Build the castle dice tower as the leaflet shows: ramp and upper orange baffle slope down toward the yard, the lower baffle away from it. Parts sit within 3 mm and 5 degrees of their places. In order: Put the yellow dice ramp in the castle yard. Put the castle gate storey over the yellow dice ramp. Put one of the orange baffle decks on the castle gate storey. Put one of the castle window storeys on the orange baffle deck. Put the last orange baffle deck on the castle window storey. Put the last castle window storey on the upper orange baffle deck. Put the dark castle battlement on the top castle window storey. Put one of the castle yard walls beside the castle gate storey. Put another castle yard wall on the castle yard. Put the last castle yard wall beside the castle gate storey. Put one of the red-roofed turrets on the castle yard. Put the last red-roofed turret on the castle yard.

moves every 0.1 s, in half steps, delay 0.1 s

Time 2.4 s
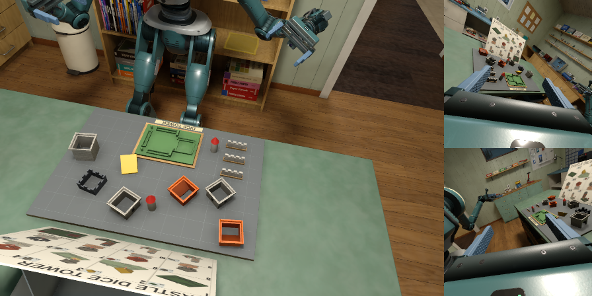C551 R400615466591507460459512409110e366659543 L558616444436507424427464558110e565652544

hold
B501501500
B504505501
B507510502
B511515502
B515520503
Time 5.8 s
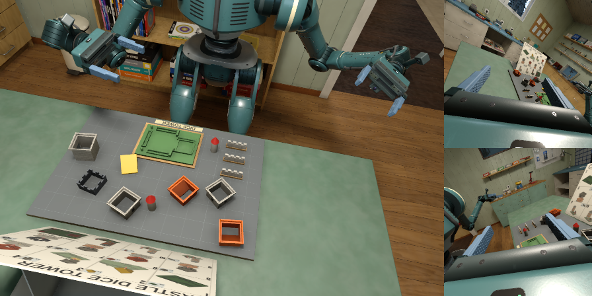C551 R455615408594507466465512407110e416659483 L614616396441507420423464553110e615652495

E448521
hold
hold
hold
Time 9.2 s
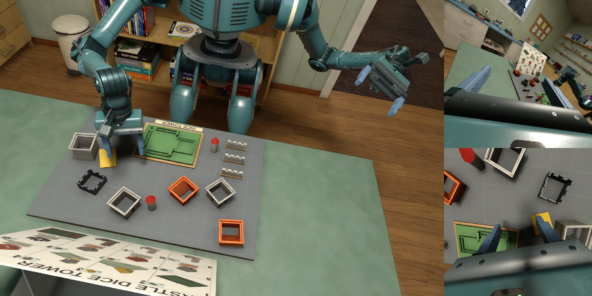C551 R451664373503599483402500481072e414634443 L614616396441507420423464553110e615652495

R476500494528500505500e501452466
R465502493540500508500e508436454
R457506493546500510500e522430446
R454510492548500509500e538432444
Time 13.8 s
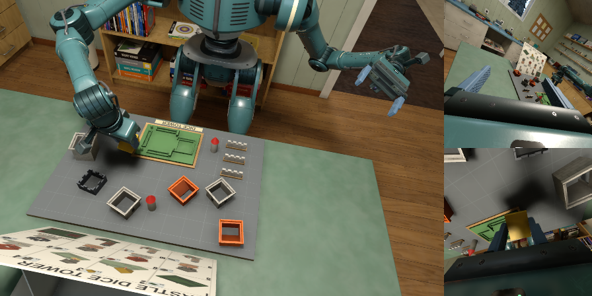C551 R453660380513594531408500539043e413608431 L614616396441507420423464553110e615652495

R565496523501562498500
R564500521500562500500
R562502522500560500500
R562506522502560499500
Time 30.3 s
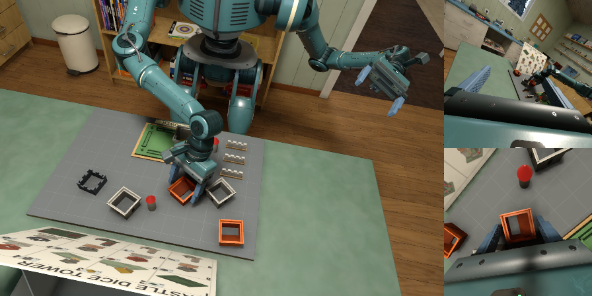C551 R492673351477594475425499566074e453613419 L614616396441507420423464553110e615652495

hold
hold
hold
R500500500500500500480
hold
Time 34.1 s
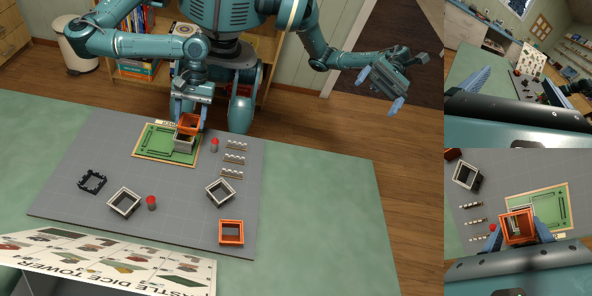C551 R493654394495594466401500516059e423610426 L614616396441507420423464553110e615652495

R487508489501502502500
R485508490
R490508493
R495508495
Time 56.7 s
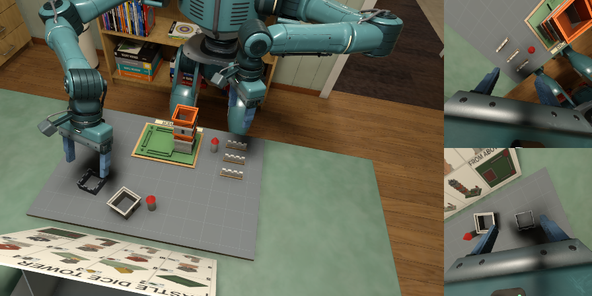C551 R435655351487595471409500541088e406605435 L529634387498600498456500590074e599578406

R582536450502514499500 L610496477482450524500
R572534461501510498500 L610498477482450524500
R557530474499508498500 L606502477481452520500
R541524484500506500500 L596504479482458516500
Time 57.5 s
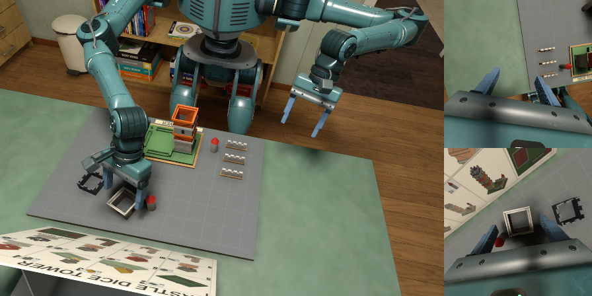C551 R456665340485596475414500551088e432608421 L566634380482593468413500550074e637588440

L504502499
hold
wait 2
R498508499500502500486
R497518497502502499500
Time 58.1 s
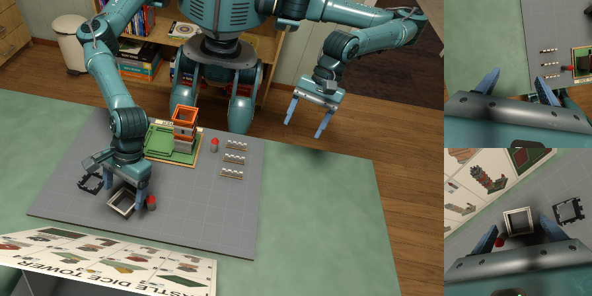C551 R456665340485595475414500551088e432608421 L567634380482593467413500549074e638588441

R497526497
R497528497
R499528498
R499522498
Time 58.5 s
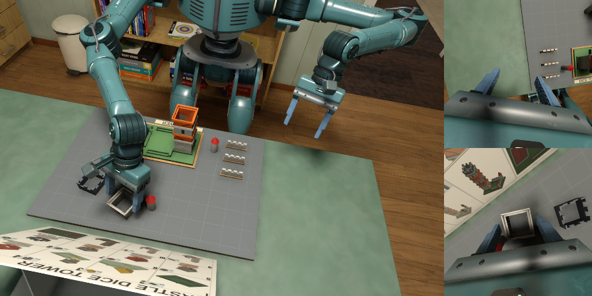C551 R455669339485596476415500552074e434610421 L567634380482593467413500549074e638588441

R500516500
R500510500
hold
hold
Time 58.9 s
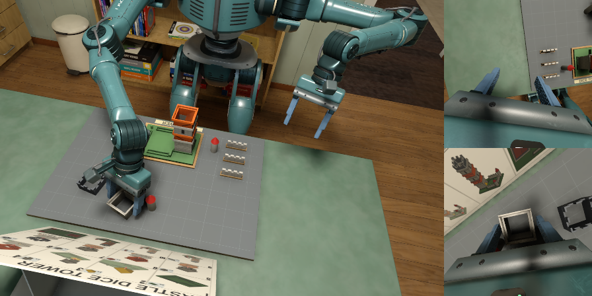C551 R455673339485596476415500552074e435612421 L567634380482593467413500549074e638588441

R500500500500500500480
hold
hold
hold
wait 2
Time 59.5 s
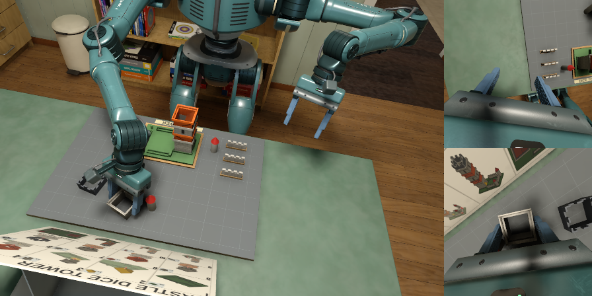C551 R455673339485596476415500552062e435612421 L567634380482593467413500549074e638588441

hold
hold
R500500500500500500493
R500500500500500500504
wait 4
R500490500
R500476500
R500454500500498500500
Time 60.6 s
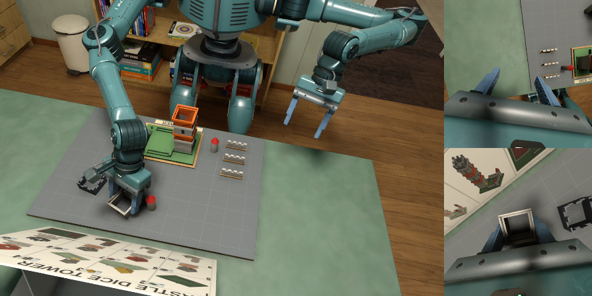C551 R455672339485596476415500552059e435612421 L567634380482593467413500549074e638588441

R501434504500494500500
R507414510500486500500
R514404521500480500500
R520404534500478500500
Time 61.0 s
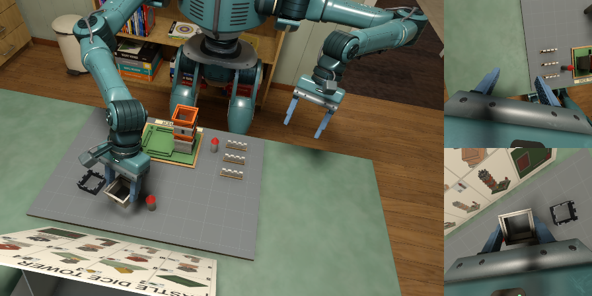C551 R456657340486596474411500546059e431606421 L567634380482593467413500549074e638588441

R528410548500480500500
R536422563502482499500
R543434573502484499500
R546450581502484499500
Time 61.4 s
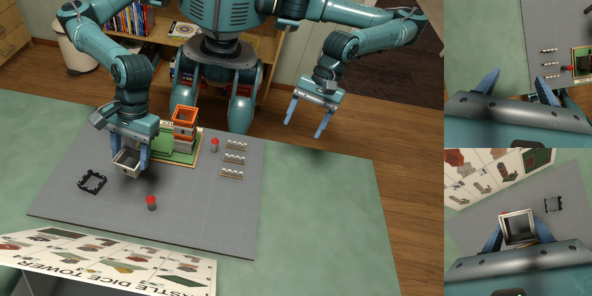C551 R463639351490596472406500533059e423599424 L567634380482593467413500549074e638588441

R549462586500486500500
R553472591500486500500
R555480593502488499500
R555490593502490499500
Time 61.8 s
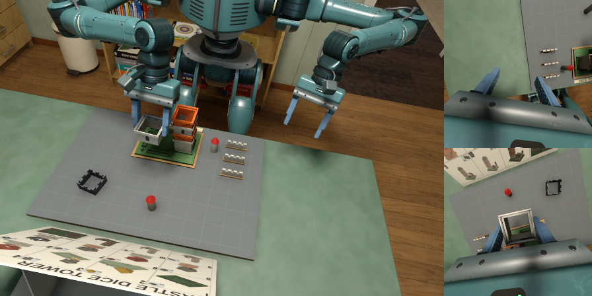C551 R473631369493595471403500523059e417597426 L567634380482593467413500549074e638588441

R555496593502492499500e498486501
R549502586502494499500e503474497
R544504577502496499500e507478496
R535510559e507482496
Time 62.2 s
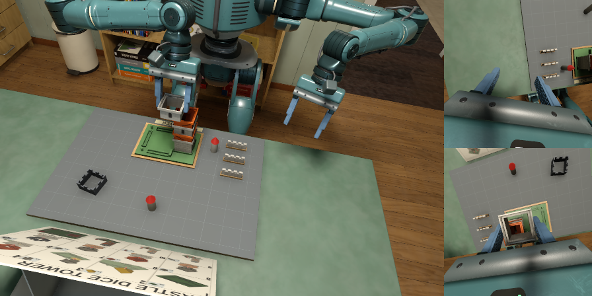C551 R484630387495595471402500517059e417594427 L567634380482593467413500549074e638588441

R526510541502498499500e509480495
R515508523e506482498
R507504510e502494499 Le500500500
R501502504
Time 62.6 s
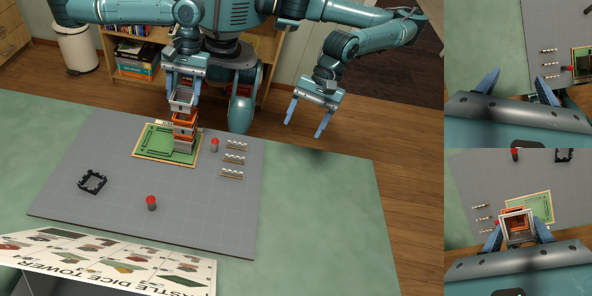C551 R488632395495596471401500516059e418590426 L567635380482593467413500549074e638588441

hold
hold
hold
hold
R503502495
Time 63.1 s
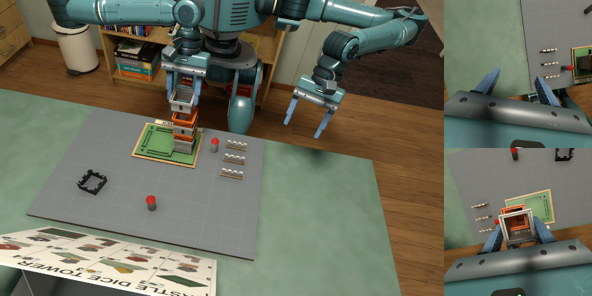C551 R488632395495596472401500516059e418590426 L567634380482593467413500549074e638588441

R505506488498502501500
R508508485
R506508486500502500500
R505508488
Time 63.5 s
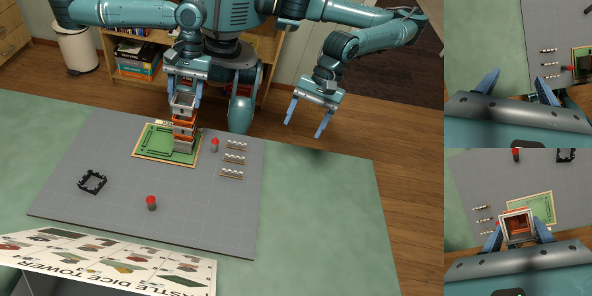C551 R489633393495596471402500517059e419590425 L567634380482593467413500549074e638588441

R504510493
R501510498
R500512500
R500512500
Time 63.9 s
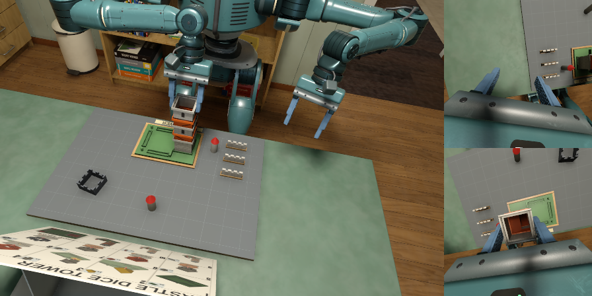C551 R490635392495596471402500518059e420591425 L567634380482593467413500549074e638588441

R500512500
hold
hold
R500502500500500500515
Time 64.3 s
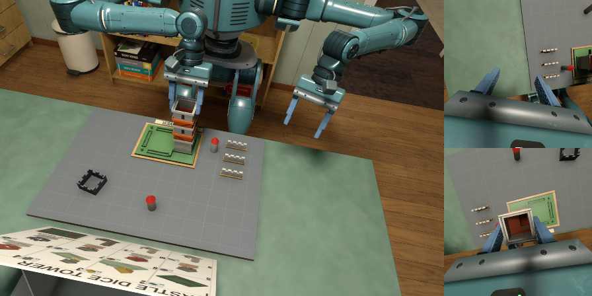C551 R490637392495596471402500518059e420593425 L567634380482593467413500549074e638588441

hold
hold
hold
R500498500
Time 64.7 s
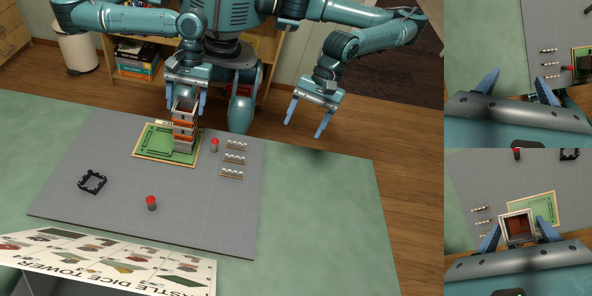C551 R490637392495596471402500518074e420593425 L567634380482593467413500549074e638588441

R500490500
R498478499
R493456496
R483442490501502502506
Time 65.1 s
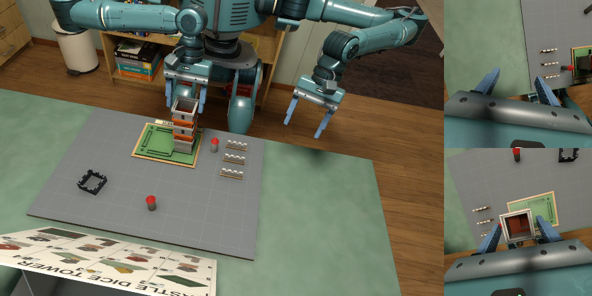C551 R490634391495596471402500518074e420592425 L567634380482593467413500549074e638588441

R455444473498504501500
R428458458498506501500
R410472446498508501500
R410486444498508501500
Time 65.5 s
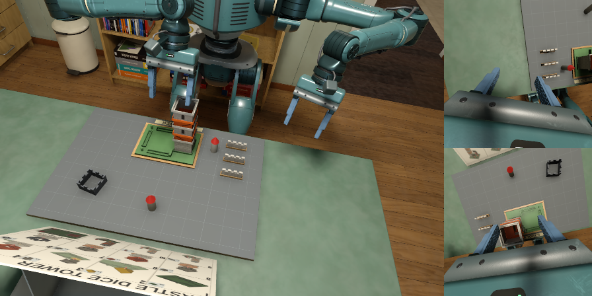C551 R479623385494595471402500521080e415587428 L567634380482593467413500549074e638588441

R408500445498506501500 L500500500
R408510445498506501500
R408522447498506501500
R410532446498506501500
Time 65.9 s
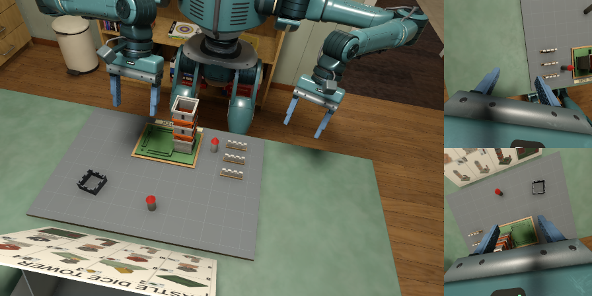C551 R459624373492595470403500525080e407588434 L567634380482593467413500549074e638588441

R418546450496506501500
R422558453496508501500
R432572459498508501500
R442582464498506501500
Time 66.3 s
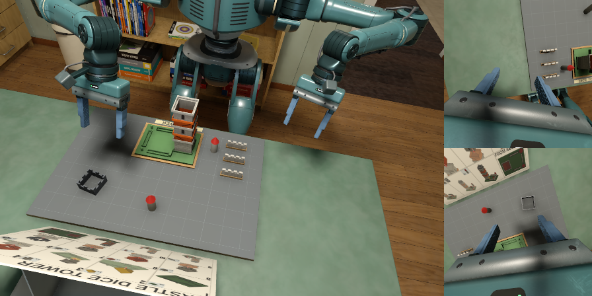C551 R442634363490595469405500530080e401593438 L567634380482593467413500549074e638588441

R453590472498506501500
R462594477498506501500
R474594482498506501500
R484584488496504501500e502526501
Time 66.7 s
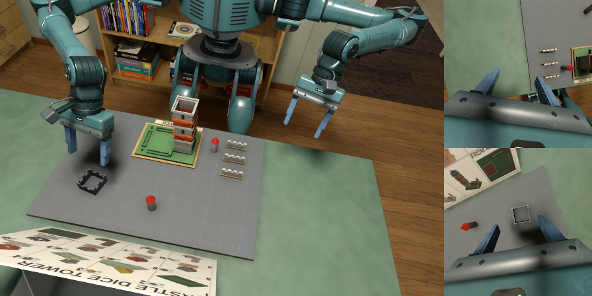C551 R433654358489594469406500534080e401601440 L567634380482593467413500549074e638588441

R490564494498504501500e504518499
R493546498e504516499
R498528499500502500500e504512499
R499512498e504510499
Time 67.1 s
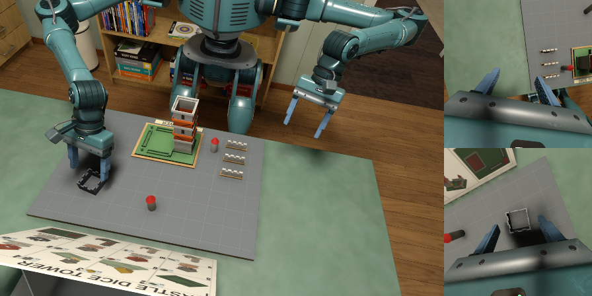C551 R431666357487594468407500536080e401605439 L567634380482593467413500549074e638588441

Re502502499
R500500500
hold
hold
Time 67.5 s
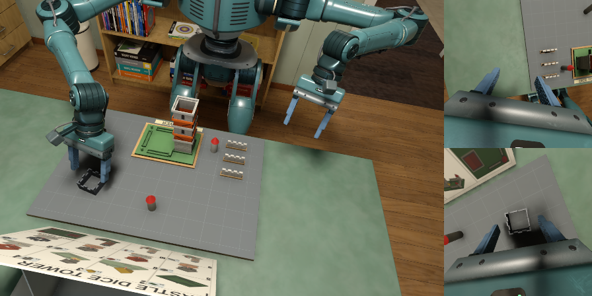C551 R430667357487594468407500537080e402606439 L567634380482593467413500549074e638588441

hold
R501508498500500500486
R500516494
R500526494
R498528494
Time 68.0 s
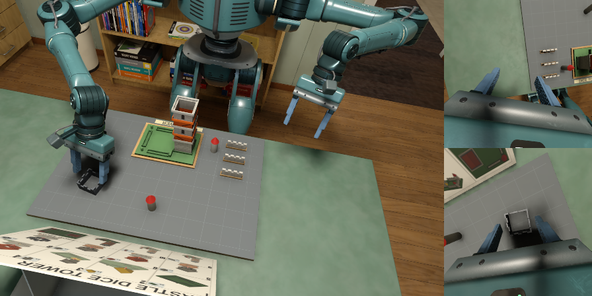C551 R431669356487594468407500537066e402607439 L567634380482593467413500549074e638588441

R499526496
R499522498
R500516500
R500508500
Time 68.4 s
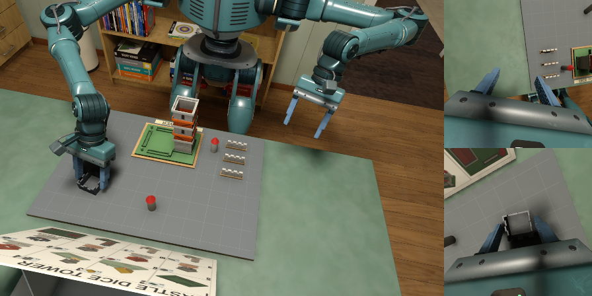C551 R430674355487594469407500537066e404609438 L567634380482593467413500549074e638588441

R500502500
hold
R500500500500500500480
R500502500
hold
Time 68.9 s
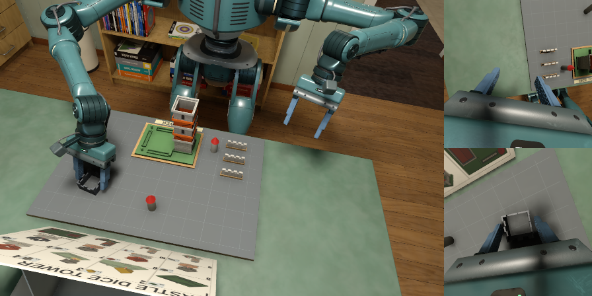C551 R430675355487594468407500537063e404610438 L567634380482593467413500549074e638588441

hold
hold
hold
R500500500500500500493
R500500500500500500504
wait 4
R500496500 L500496500
R500486500e500484500 L500486500e500484500
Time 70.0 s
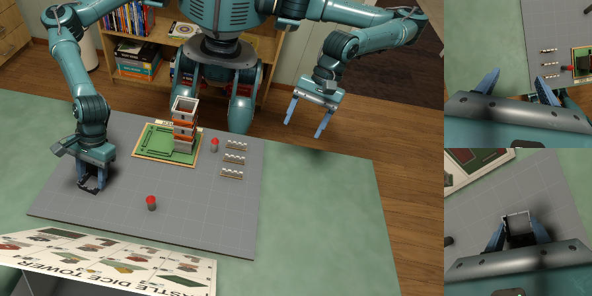C551 R430675355487594468407500537051e404610438 L567634380482593467413500549074e638588441

R500470500e500468500 L500470500e500468500
R500454500e500456500 L500456500e500456500
R500446500e500452500 L500446500e500452500
R500444500e498450501 L500444500e500450500
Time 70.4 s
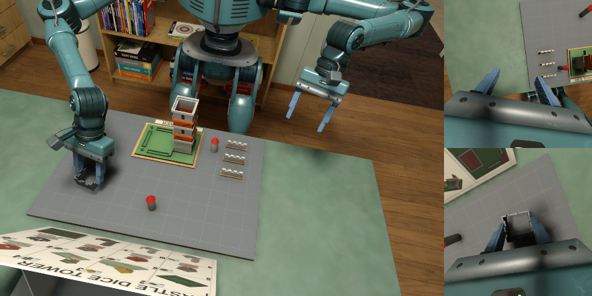C551 R430668355487594468407500537051e404604438 L567627380482593467413500549074e638582441

R500448500e500452500 L500448500e500454500
R500454500e500454500 L500454500e500454500
R500456500e500454500 L500456500e500456500
R500458500e500456500 L500458500e500456500
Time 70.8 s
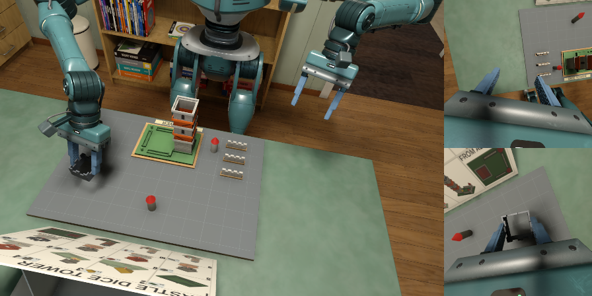C551 R430657355487594468407500537051e404594438 L567616380482593467413500549074e638572441

R500458500e500456500 L500460500e500456500
R500462500e500458500 L500462500e500458500
R500470500e502464499 L500468500e501462502
R500484500e502478499 Le501476502
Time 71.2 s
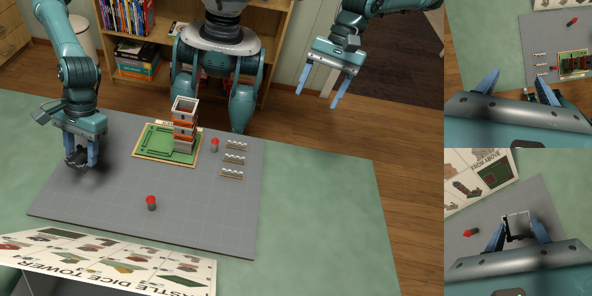C551 R430649355487594468407500537051e404585438 L567607380482593467413500549074e638563441

L500496500
hold
hold
R500498500
hold
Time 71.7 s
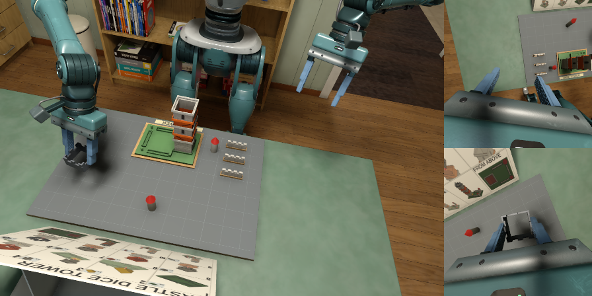C551 R430648355487594468407500537051e404582438 L567606380482593467413500549074e638560441

R502492501
R508480506
R518460512500498500500
R526442520500494500500
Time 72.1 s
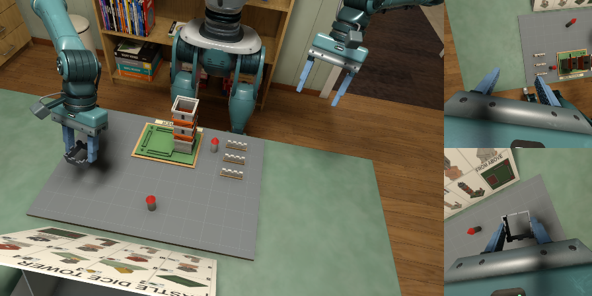C551 R431645356487594468407500537051e403581438 L567606380482593467413500549074e638560441

R542426530500492500500
R553420539500492500500
R565422546500492500500
R570432551502492499500
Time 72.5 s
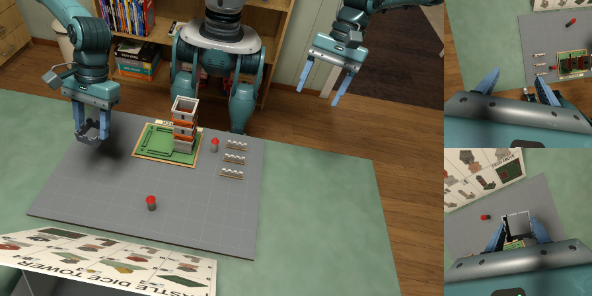C551 R441629362489594467405500532051e401576440 L567606380482593467413500549074e638560441

R580446556502492499500
R585458559500492500500
R590474562500492500500
R590486562500492500500
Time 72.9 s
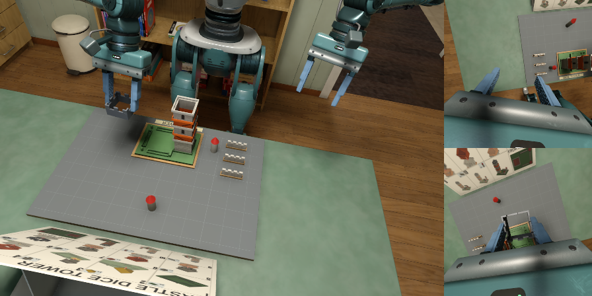C551 R458619374491594466404500526051e402572438 L567606380482593467413500549074e638560441

R591498564502492499500
R591508564502492499500e543500467
R585520559502492499500
R575528552500492500500
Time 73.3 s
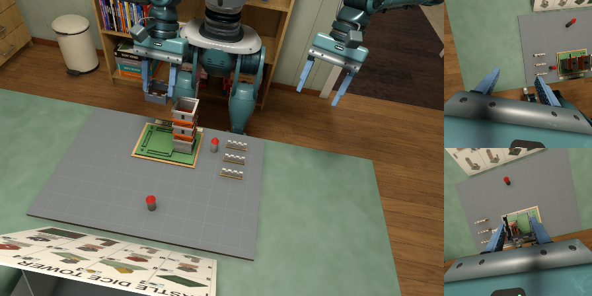C551 R477619387493594466402500521051e409572432 L567606380482593467413500549074e638560441

R556532538500494500500
R539530527500496500500
R521522515
R508512506
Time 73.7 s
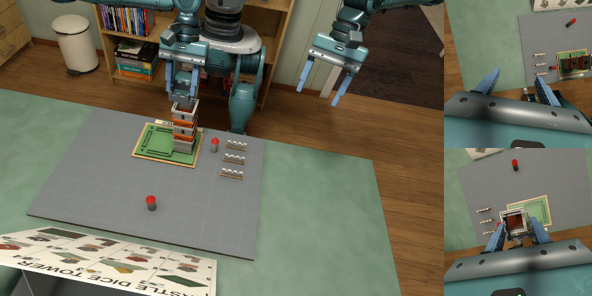C551 R488625395494594466401500517051e417575427 L567606380482593467413500549074e638560441

R502504501
hold
R500500500
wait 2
R503502495
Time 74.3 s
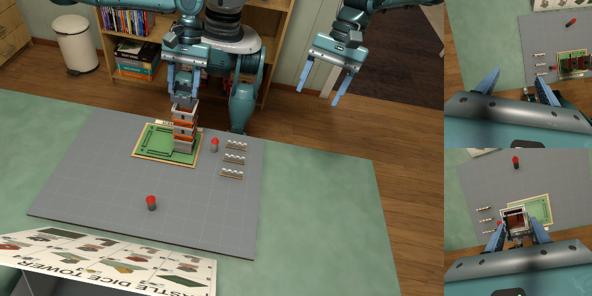C551 R488626395494594466401500517051e417576427 L567606380482593467413500549074e638560441

R506504490
R509506487
R508508485
R506508490
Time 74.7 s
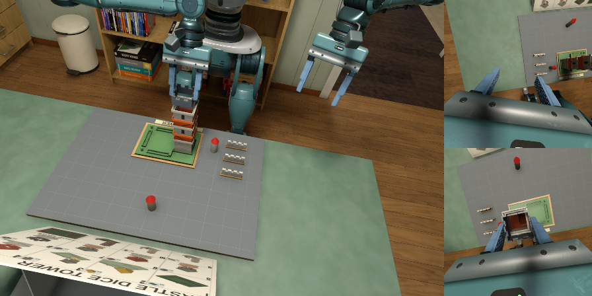C551 R489627393494594466401500517051e419576426 L567606380482593467413500549074e638560441

R503508495
R501508498
R501510498
R500512500
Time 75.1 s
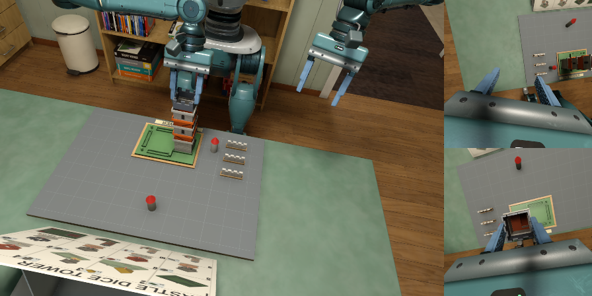C551 R490629392494594466401500517051e420577426 L567606380482593467413500549074e638560441

R500512500
R500508500
hold
hold
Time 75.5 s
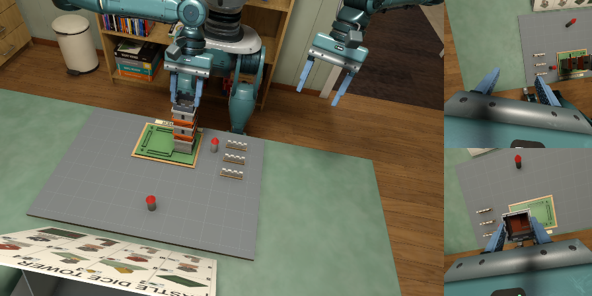C551 R490631392494594466401500517051e420578426 L567606380482593467413500549074e638560441

hold
R500500500500500500515
hold
hold
hold
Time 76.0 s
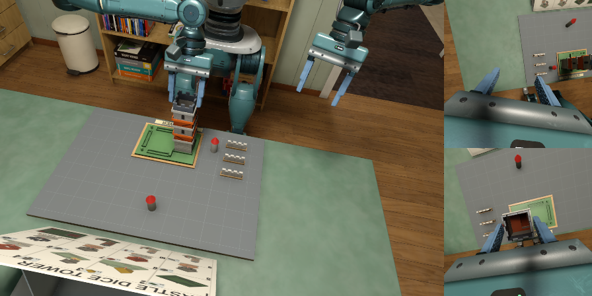C551 R490631392494594466401500517066e420578426 L567606380482593467413500549074e638560441

R500492500
R501482502
R504464505
R512444513
